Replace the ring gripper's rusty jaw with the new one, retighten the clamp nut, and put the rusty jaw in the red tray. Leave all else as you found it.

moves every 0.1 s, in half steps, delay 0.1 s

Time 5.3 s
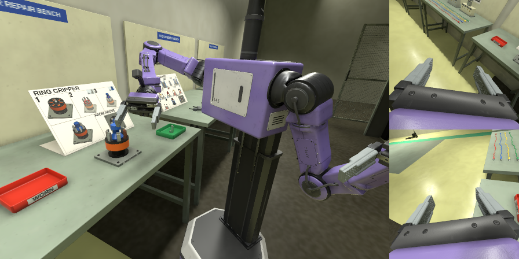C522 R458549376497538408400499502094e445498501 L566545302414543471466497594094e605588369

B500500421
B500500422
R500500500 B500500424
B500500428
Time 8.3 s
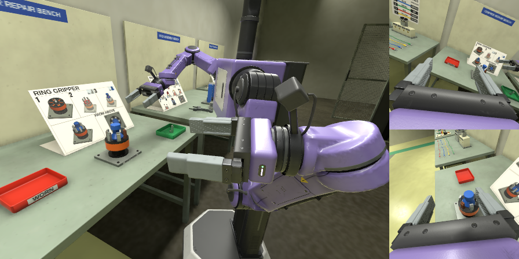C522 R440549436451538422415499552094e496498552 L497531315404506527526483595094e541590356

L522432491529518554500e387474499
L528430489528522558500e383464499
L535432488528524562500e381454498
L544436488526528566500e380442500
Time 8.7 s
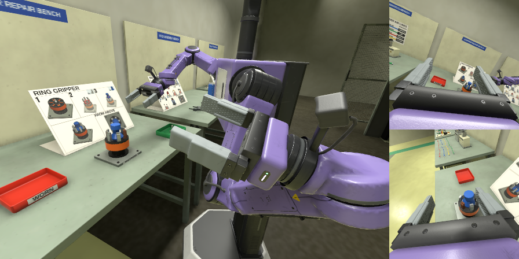C522 R440549436451538422415499552094e495498552 L501518313413466536544478587094e517584355

L550442489525532568500e380430500
L555448487521536572500e385416500
L560456487515538574500e389404500
L562466486512540577500e395392501
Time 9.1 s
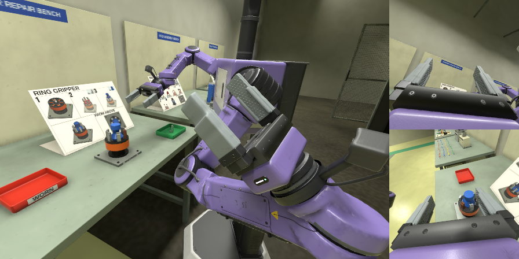C522 R440549436451538422415499552094e495498552 L509508311442431543567489573094e497571355

L564476487509542578500e402380501
L562488486504542580500e412370502
L559498484500540582500e424360501
L556514480497538585500e438352499
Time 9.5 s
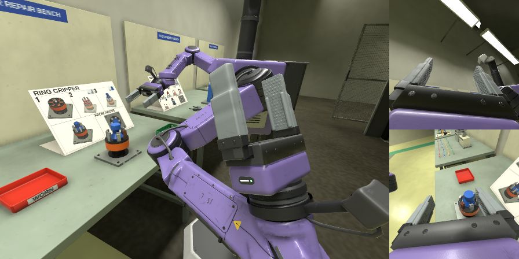C522 R440549436451538422415499552094e495498552 L520504309490412547581520555094e482550355

L552532474497534589500
L547552467500528593500
L536576462507522597500
L518596458515518598500e505354476
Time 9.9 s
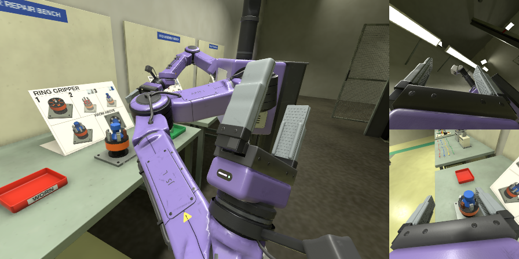C522 R440549436451538422415499552094e496498552 L529510304544422544568561540094e476525354

L494610462524516598500e519354474
L466610468531518597500e531362473
L439598475534520594500e540370477
L415578483536526591500e546378482
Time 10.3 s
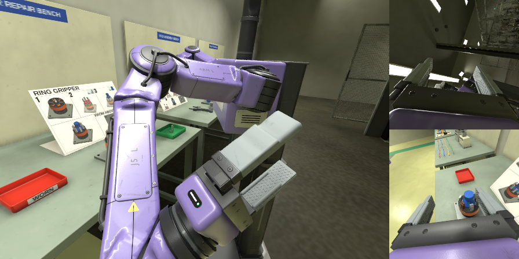C522 R440549436451538421415499552094e496498552 L527529297584454528529583547094e480502349

L398554491535530584500e553386488
L386532496531534577500e558394490
L382508501528538571500e561404494
L380488504523540567500e563414495
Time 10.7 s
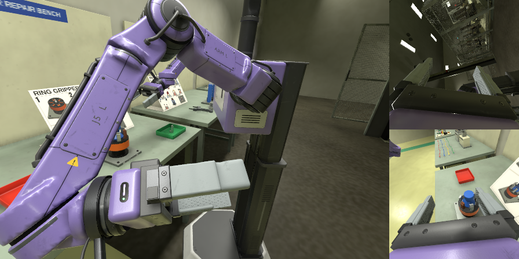C522 R440549436451538421415499552094e495498552 L510538296600497506498579562094e489483348

L385470509519538562500e563422497
L392458512513536560500e563432497
L402448515510534554500e561440498
L412442517507532550500e558450499
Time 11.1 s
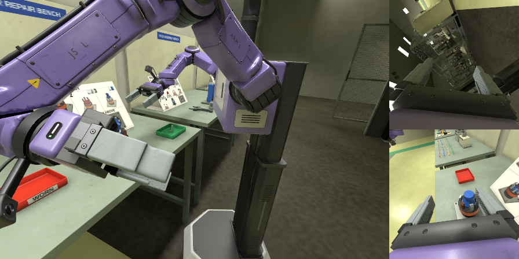C522 R440549436451538421415499552094e495498552 L490533297593534486486568572094e500471347

L422440518505528545500e554456499
L434440517503524539500e548464501
L446444516501520534500e542470500
L458450513502516528500e536478500
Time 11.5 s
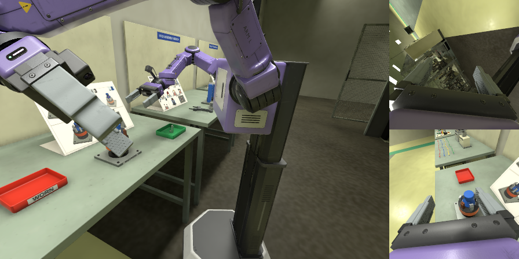C522 R440549436451538421415499552094e495498552 L477523300577557473481562576094e508464347

L470460512501512521500
L479470507501508516500
L487482505
L495492502500502504500
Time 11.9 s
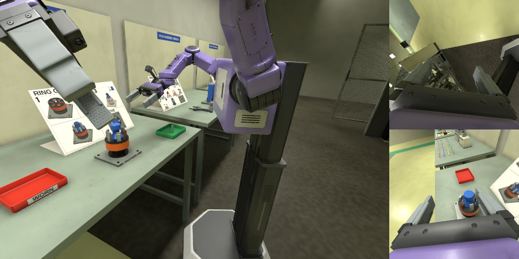C522 R440549436451538421415499552094e495498552 L472517302568566468479559578094e512462347

hold
hold
hold
Re500510504
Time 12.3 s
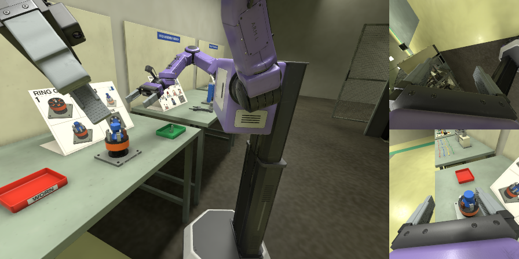C522 R440549436451538421415499552094e495498552 L471516302566567468479558578094e512462347

Re500524509
Re500538513
Re500544513
Re500552513
